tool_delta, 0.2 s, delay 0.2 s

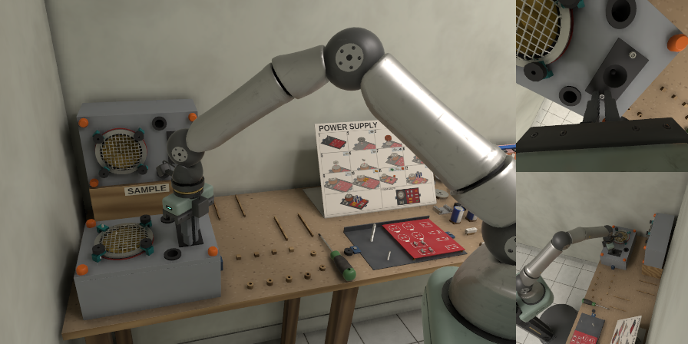R -134 533 716, 0 100 0, 59 0 80, 8. Base. Camera 670, 2 45 89, 100 -4 0

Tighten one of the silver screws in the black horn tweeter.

R501500499500500597492
